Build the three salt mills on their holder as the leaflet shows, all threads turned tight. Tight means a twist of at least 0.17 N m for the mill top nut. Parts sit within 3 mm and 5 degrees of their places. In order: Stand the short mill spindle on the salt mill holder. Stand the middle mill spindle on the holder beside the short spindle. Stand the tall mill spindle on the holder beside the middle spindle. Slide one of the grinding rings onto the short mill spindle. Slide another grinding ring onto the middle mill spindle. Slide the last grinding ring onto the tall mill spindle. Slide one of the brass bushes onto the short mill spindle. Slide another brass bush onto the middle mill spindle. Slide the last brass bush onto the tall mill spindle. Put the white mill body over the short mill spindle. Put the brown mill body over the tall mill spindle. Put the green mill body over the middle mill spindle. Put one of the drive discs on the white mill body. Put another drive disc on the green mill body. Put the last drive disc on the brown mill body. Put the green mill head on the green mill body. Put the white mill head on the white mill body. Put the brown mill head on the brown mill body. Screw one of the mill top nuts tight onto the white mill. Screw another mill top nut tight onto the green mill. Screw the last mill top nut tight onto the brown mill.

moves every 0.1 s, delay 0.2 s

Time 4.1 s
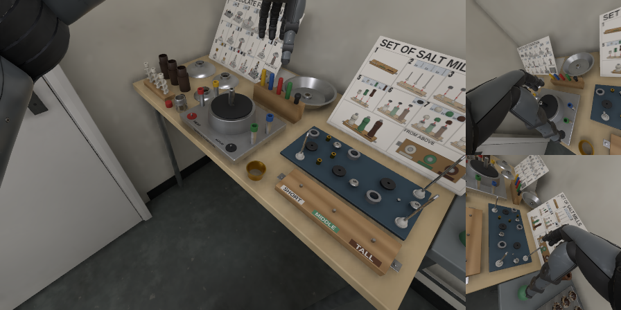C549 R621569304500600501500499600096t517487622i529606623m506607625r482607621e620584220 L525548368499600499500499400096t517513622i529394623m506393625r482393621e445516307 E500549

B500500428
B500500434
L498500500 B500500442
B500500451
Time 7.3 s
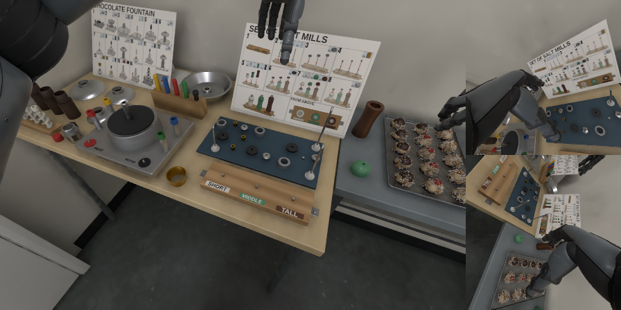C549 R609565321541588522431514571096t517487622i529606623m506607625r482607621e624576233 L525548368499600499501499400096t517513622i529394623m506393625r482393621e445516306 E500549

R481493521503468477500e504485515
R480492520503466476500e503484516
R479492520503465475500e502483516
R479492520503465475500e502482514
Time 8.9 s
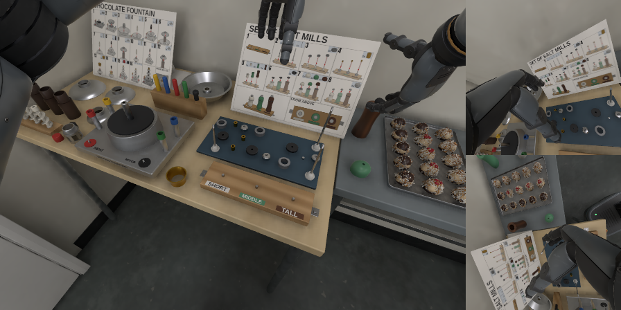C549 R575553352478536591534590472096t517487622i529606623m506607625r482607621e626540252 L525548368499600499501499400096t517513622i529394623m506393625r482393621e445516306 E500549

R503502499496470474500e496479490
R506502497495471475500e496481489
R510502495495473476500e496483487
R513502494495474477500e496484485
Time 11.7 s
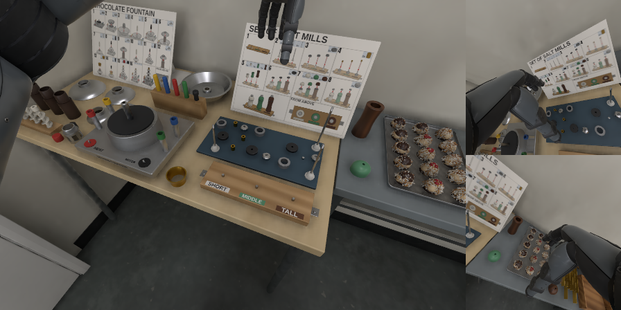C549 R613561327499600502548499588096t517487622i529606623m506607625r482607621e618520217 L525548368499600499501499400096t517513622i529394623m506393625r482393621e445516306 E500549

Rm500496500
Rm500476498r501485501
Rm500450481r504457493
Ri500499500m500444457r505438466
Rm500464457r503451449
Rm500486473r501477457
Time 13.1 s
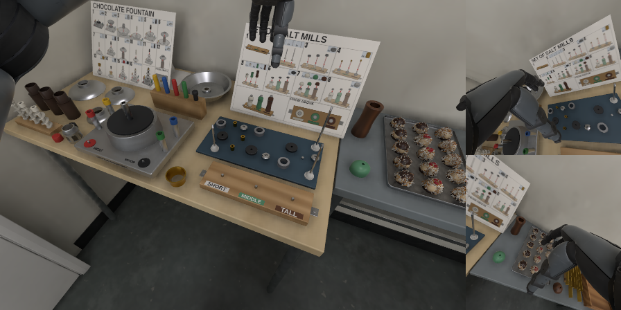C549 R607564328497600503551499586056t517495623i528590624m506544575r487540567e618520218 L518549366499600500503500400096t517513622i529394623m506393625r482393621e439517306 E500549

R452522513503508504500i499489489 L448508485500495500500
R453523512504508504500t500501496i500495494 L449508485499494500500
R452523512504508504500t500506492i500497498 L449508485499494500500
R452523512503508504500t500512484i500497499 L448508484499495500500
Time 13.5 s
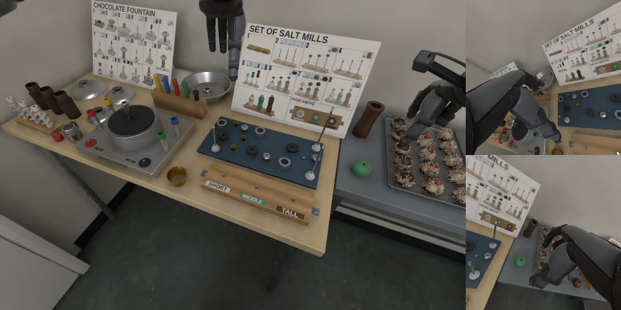C549 R587574334492599508561498579040t517503624i527576610m506544575r487540567e622521232 L496553360500600500511500401096t517513622i529394623m506393625r482393621e419518301 E500549

R452523513503508504500t500510486 L448509485499495501500
R451523513503508503500t500509491e492517560 L448509485499495501500
R452523512503508503500t500500502i500496499m500500499r500500499e485518560 L448508485500495500500
R452522512504508504500t500501500i500500501r500501500e480520557 L448508485500494500500
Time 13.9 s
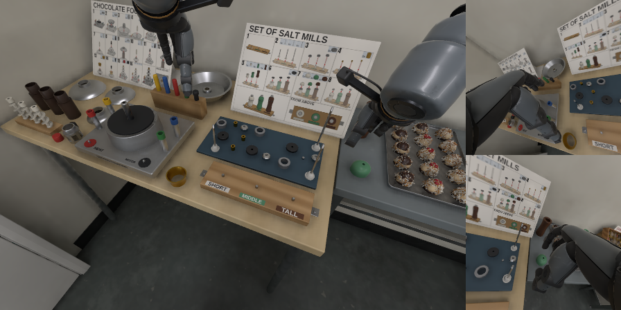C549 R565584340488598514570499571027t517515609i526573609m506544575r487540567e623528255 L474557353500600500519500402096t517513622i529394623m506393625r482393621e401520290 E500549

R452523512504508504500t500503499i500498500 L448508485499494501500
R452523512503508504500t501508496i500495499m500500497r500500498 L448508485499495501500
R452524512503507504500t500502499i500501500m500500501r500499500 L448509485500495500500
R452523512504507504500m500500501 L448509485500495500500
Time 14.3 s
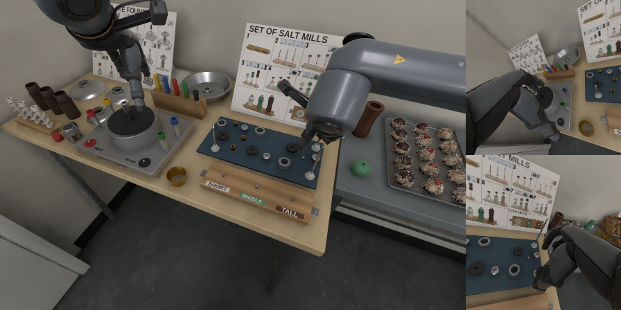C549 R544594345484597521578500562023t517519608i526571609m506544574r487541567e615537280 L451560346500600500527500404096t517513622i529394623m506393625r482393621e386522273 E500549

R452523511504508504500r500500501 L448508485499494501500
R452523511503508504500 L449508484499494501500
R452523512503508504500i500501500 L449508484500495500500
R452522512504508504500e451515523 L448508485500495500500
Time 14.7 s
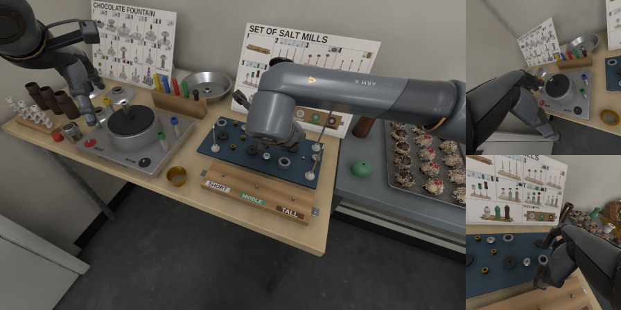C549 R523604351481594527585502552022t517520608i526572609m506544575r487540566e598547299 L428564340500600500535500406096t517513622i529394623m506393625r482393621e378524252 E500549

R452523511504507504500e449508519 L448508485500494500500
R453523512504507504500 L448509485500494500500e504502462
R456523514503507503500 L449509485500495500500
R466523516502504502500 L456507487500496501500
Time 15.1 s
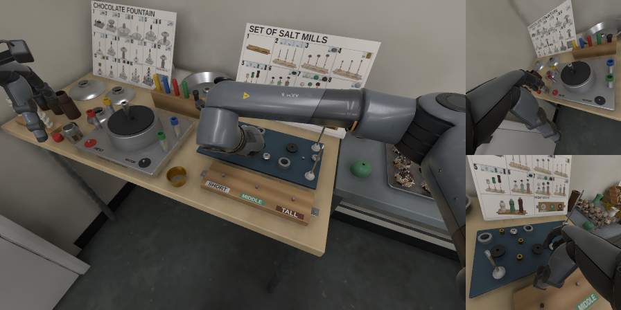C549 R502614356480592534591504542023t517520608i526573609m506544575r487540567e576554309 L406568333500600500542500409096t517513622i529394623m506393625r482393621e378523231 E500549

R479521517 L465506489499496501500
R492513512500500501500 L481502494
R499504505 L494500498500499500500
R501500501
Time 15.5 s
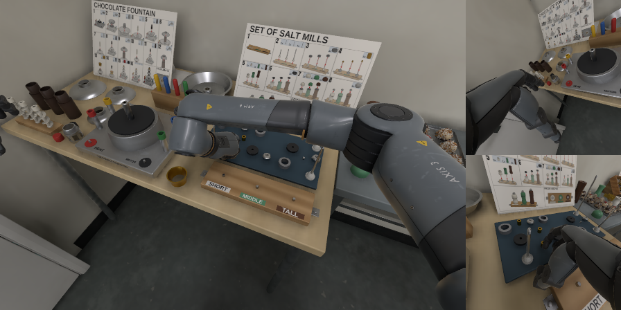C549 R489623363480591537593505537023t517520608i526573609m506544575r487540567e558560312 L388571328500600500548500412096t517513622i529394623m506393625r482393621e381523220 E500549

hold
R500500501
R498502505
R497505511
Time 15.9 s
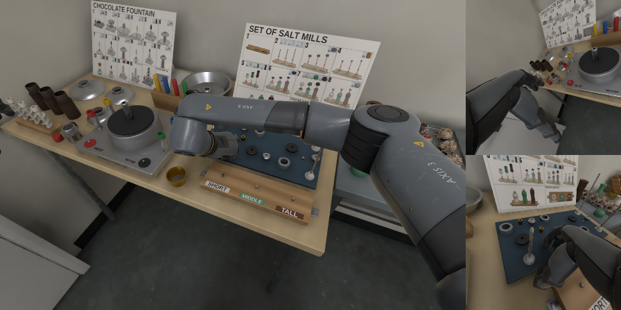C549 R489624364479591537593506537023t517520608i526573609m506544575r487540567e557561312 L388571328500600500548500412096t517513622i529394623m506393625r482393621e381523219 E500549

R496507514
R496508513
R496509509
R498510505
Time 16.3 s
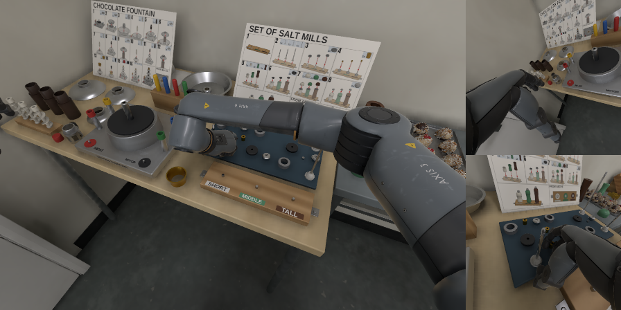C549 R487626368480591537593506537023t517520608i526573609m506544575r487540567e554562312 L388571328500600500548500412096t517513622i529394623m506393625r482393621e381523219 E500549

R499507502
hold
hold
Rt500502500i500498500
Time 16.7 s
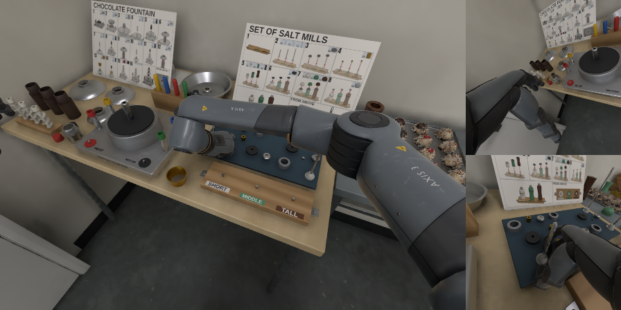C549 R486629370479591537593506537023t518520608i526573609m506544575r487540567e552563311 L388571328500600500548500412096t517513622i529394623m506393625r482393621e381523219 E500549

Rt500505500i500495500
hold
Ri500495500
Ri499495500
Rt499497500i499495500
Rt499496500i499495500
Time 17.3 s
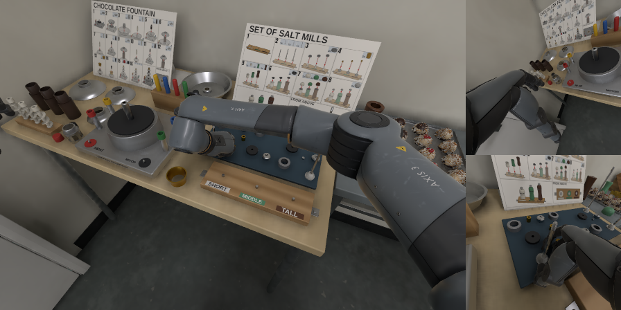C549 R486629370479591537593506537016t518524608i526568609m506544575r487540567e552563311 L388571328500600500548500412096t517513622i529394623m506393625r482393621e381523219 E500549

Ri499495500
Ri500495500
Rt500499500i500499500
Rt500503500i500498499m500500499
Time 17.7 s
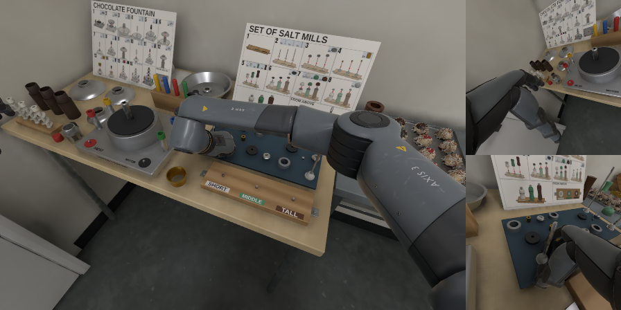C549 R486629370479591537593506537015t518522607i525561609m506544575r487540567e552563311 L388571328500600500548500412096t517513622i529394623m506393625r482393621e381523219 E500549

Rt500505499i500498498m500500497r500500498
Rr500500497
R500498500i500496498m500500497
R501494500i499494497m500500497r500500497
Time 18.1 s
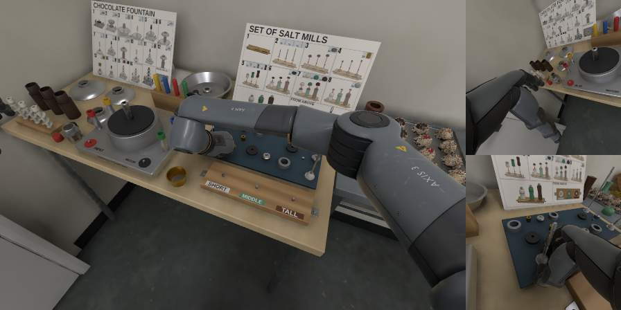C549 R486629370479591537593506537013t518524607i525561609m506544573r487540566e552563311 L388571328500600500548500412096t517513622i529394623m506393625r482393621e381523219 E500549

R501491500t501503499m500500497
R500490500t501502499m500500497r500500497
R499489500i500494498m500500497r500500497
R500489500m500500497
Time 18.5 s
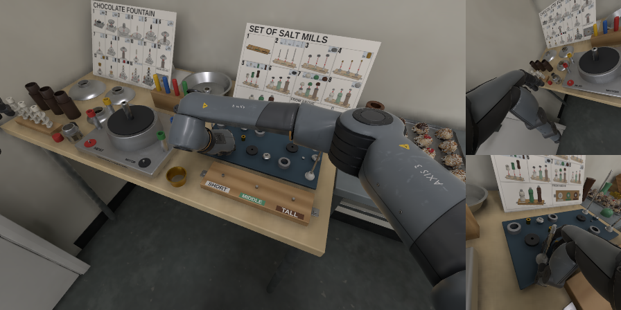C549 R486627370479591537593506537012t517525608i525561609m506544569r487540562e552562311 L388571328500600500548500412096t517513622i529394623m506393625r482393621e381523219 E500549

R502488494500498500500m500500497r500501498
R504487485500494500500
R508489472500489499500
R512493459500484499500t501503498i499493496m500501499r500501498
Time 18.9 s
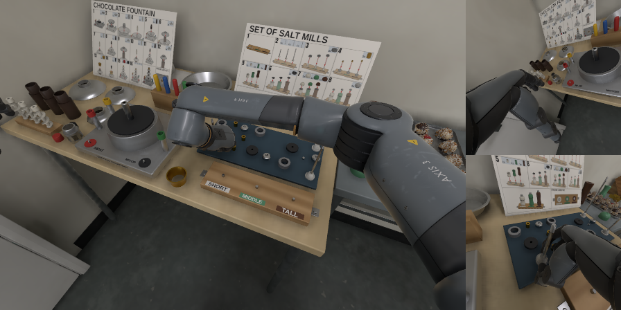C549 R487622368478591536592506539012t517525608i525561610m506544566r487541559e554560312 L388571328500600500548500412096t517513622i529394623m506393625r482393621e381523219 E500549

R514496452500481500500m500501499e541494495
R514498452500481500500t501504498i499493496m500501499e539495493
R510505463499485500500t501505498i499492496r500501499e528500493
R505512476499490500500t501506497i499491495m500500499e515504495
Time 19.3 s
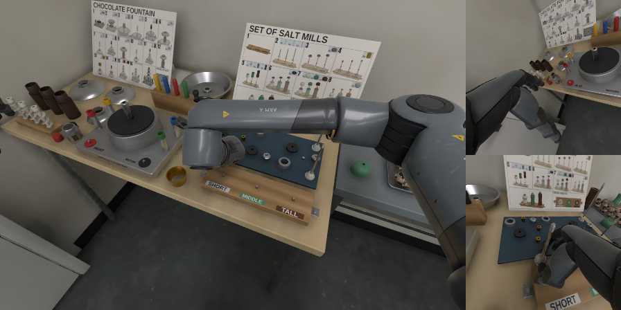C549 R492619350471591531580505560011t517525608i525560609m506545564r487542557e569556311 L388571328500600500548500412096t517513622i529394623m506393625r482393621e381523219 E500549

R502512488t501506497e506503498
Rt501503497i499492495
Rt501500498i500495497 L500500500
hold
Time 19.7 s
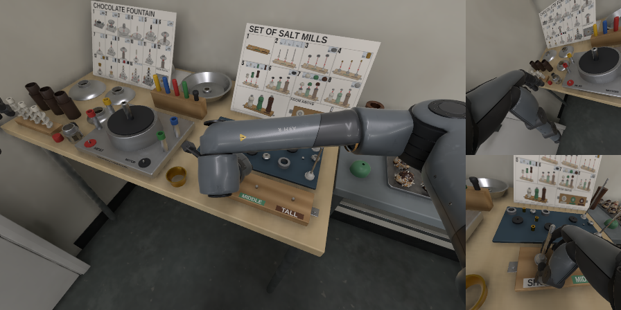C549 R494623341467591527572505570011t517526609i525561610m506545563r486543556e577556309 L388571328500600500548500412096t517513622i529394623m506393625r482393621e381523219 E500549

Rm500500501
R501500500499500500500
R501500500497500501500
R501500500497500501500
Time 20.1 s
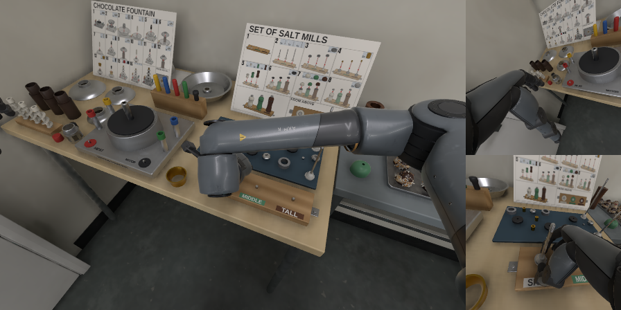C549 R494623341467591526572505570012t518525608i525560609m506545564r486543556e577556309 L388571328500600500548500412096t517513622i529394623m506393625r482393621e381523219 E500549

R501500500497500501500
R501503499
R501505500499500501500
R501504500
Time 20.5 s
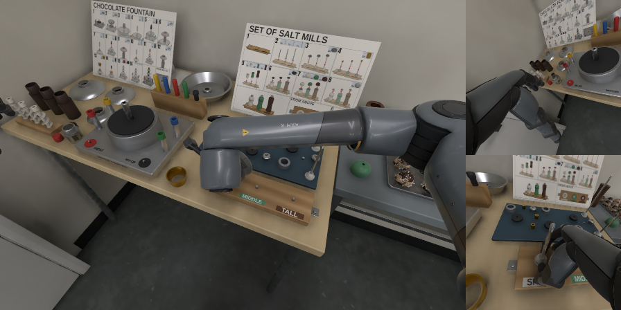C549 R494623341466591522572510569012t518525608i525560609m506545564r486543556e578557309 L388571328500600500548500412096t517513622i529394623m506393625r482393621e381523219 E500549

hold
hold
R500503500
R500505500
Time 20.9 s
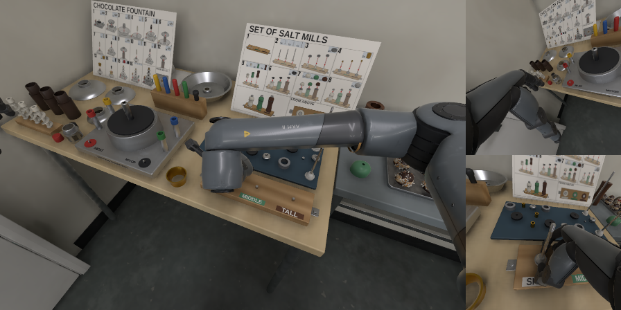C549 R494624341465591522571510569012t518525608i525560609m506545564r486543556e578557308 L388571328500600500548500412096t517513622i529394623m506393625r482393621e381523219 E500549

hold
Rt500503499i500495498
Rt500504498i500494497
Rt500505498i500493497m500500499
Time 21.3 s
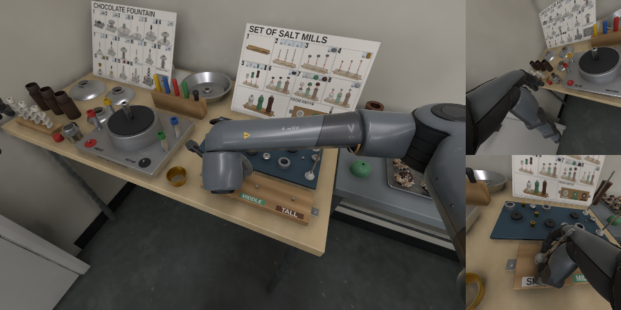C548 R494625341465591522571510569012t518525608i525560609m506545564r486543556e578558309 L388571328500600500548500412096t517513622i529394623m506393625r482393621e381523219 E500549

R500502500t500506497i499491496
R500496500t500506497
R500491500
R500492500t500504497
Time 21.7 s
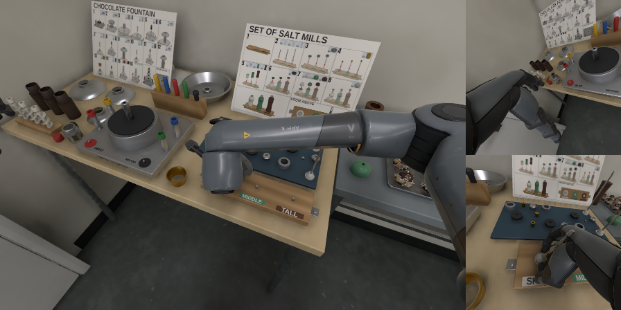C548 R494625341465591522571510569011t518526608i525561609m506545563r486543556e578558309 L388571328500600500548500412096t517513622i529394623m506393625r482393621e381523219 E500549

R500496500t500501498i499493497
Rt501500498i500494497
hold
Rm500500501
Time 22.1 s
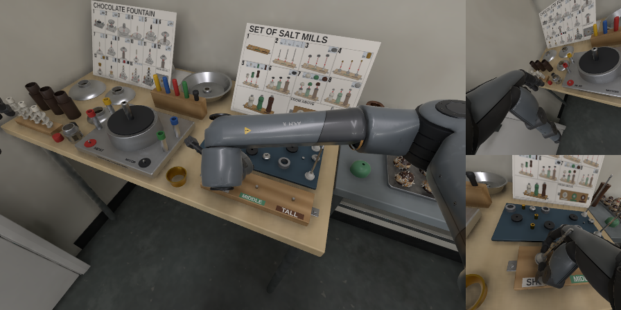C549 R494622341466591522571510569011t517526608i525561610m506545563r486543556e578556308 L388571328500600500548500412096t517513622i529394623m506393625r482393621e381523219 E500549

R500500500499500499500t500501499r500500501
R500500500499500498500
R500499500499500497500
R500499500498500497500
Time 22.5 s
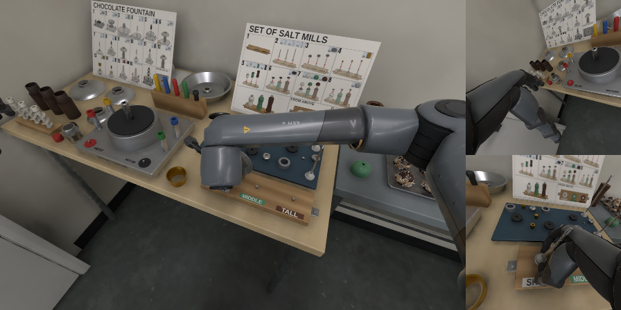C549 R494622341466592521572510569011t518525608i525560609m506545564r486543557e578556308 L388571328500600500548500412096t517513622i529394623m506393625r482393621e381523219 E500549

R499500500498500497500
R499500500499500497500
R500500499499500498500
R500500499498500498500
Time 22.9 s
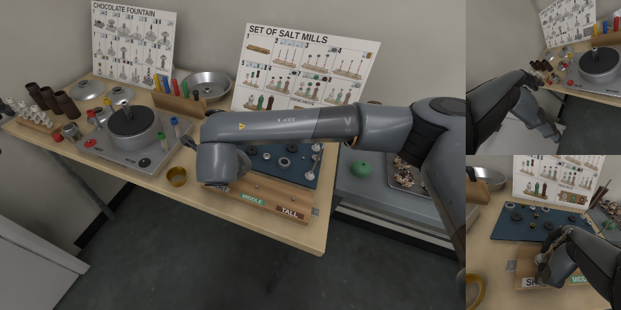C549 R494622341471594519572509569011t517525608i525560609m506545564r486543557e576556309 L388571328500600500548500412096t517513622i529394623m506393625r482393621e381523219 E500549

R500500500498500497500
R500499501499500497500
R499499500499500497500
R499500499498500498500
